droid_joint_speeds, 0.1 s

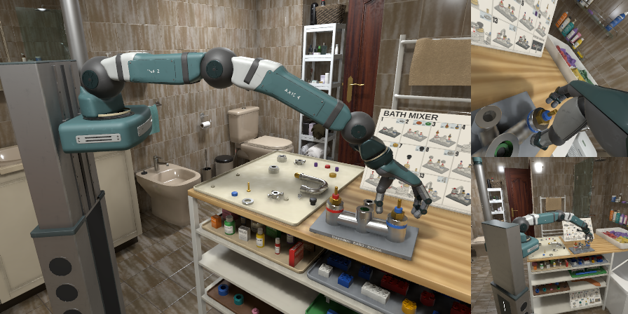R joints 20 81 39 24 -3, 799 -252 974, -1 -3 -100, 95 -30 0, 67, tips 15 5 125, 24 87 126, 6 88 125. Torso joints 823. Base. Camera 358 -923 1359, 6 95 -31, 100 -8 -4

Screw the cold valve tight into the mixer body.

[-0.03, 0.02, -0.02, -0.02, -0.47, 0.37, 0.000, 0.000, 0.000, 0.000, -0.011, 0.000, 0.000, -0.017, 0.000, 0.000, 0.000, 0.000, 0.00]
